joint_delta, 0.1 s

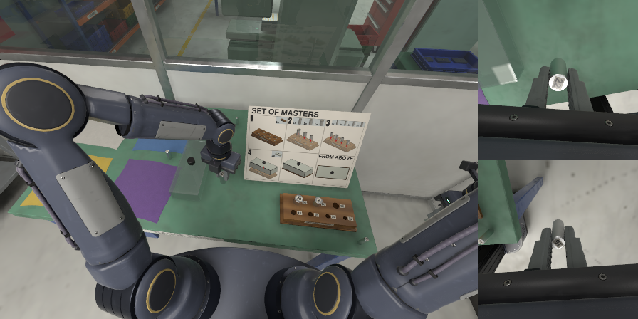R joints 14 21 -48 95 6 53 -61, 302 -557 1001, 0 0 -100, 0 -100 0, 15. L joints -7 29 19 112 -35 55 30, 390 92 1003, -1 1 -100, -34 -94 -1, 21. Torso joints 574. Base. Head 5 54. Camera 45 5 1578, 58 5 -81, 9 -100 0

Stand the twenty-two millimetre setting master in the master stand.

R500500500500500501500492 L446541515476497506522489 B500500500 E499500
